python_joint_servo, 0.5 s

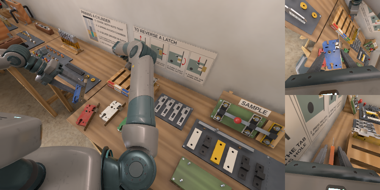R joints 105 10 -140 56 -76 107 147, 689 -353 861, -35 -70 -62, -90 44 0, 44. L joints 109 44 -91 123 -65 56 77, 486 35 998, 0 -60 -80, 0 -80 60, 69. Torso joints 560. Base. Camera -21 -252 1537, 62 -5 -78, -9 -100 -1
right.servo_j([1.825, 0.180, -2.448, 0.972, -1.322, 1.861, 2.571])
right.gripper.move(0.044)
left.servo_j([1.896, 0.768, -1.586, 2.141, -1.132, 0.985, 1.343])
left.gripper.move(0.069)
torso.move(0.560)
base.move(0.000, 0.000, 0.000)

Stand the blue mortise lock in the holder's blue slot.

right.servo_j([1.993, 0.305, -2.295, 1.215, -1.207, 1.846, 2.408])
left.servo_j([1.822, 0.819, -1.551, 2.164, -1.128, 0.879, 1.293])
left.gripper.move(0.059)
